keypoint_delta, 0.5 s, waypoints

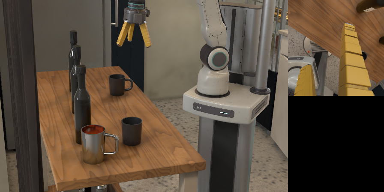R -40 481 1890, -8 100 -2, -95 -7 32, 101. Camera 762, 0 35 94, 100 -1 0

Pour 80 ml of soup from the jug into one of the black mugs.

R498544382490504501483493473
